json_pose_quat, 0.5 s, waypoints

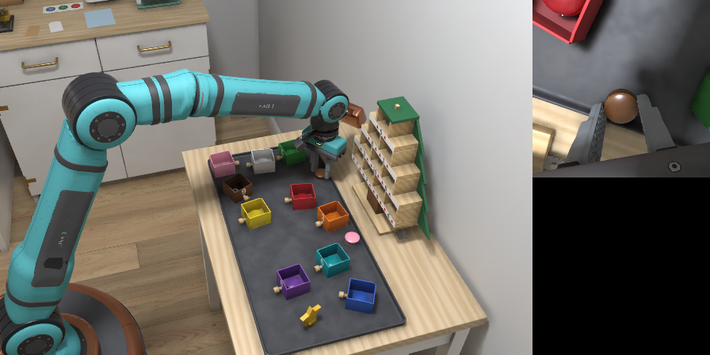R 833 238 26, 0 0 -100, -64 76 0, 34. Camera 487 -849 1050, 13 72 -68, 98 -18 -1
{"arm": {"position": [0.833, 0.238, 0.026], "rotation": [0.002, 0.343, -0.939, 0.000], "gripper": 0.034}}

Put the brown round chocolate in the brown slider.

{"arm": {"position": [0.833, 0.238, 0.061], "rotation": [-0.001, 0.340, -0.940, 0.001], "gripper": 0.031}}
